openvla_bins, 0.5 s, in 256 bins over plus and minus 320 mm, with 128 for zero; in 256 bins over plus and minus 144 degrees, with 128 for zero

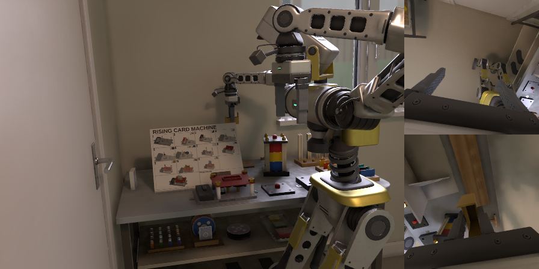R 156 -85 1781, 5 98 19, -11 -18 98, 27. L 203 -46 779, 6 98 19, -15 -18 97, 110. Base. Camera 1293, -6 -98 -19

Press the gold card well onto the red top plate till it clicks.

123 110 88 127 128 127 1 128 128 128 128 128 128 255 128 128 128
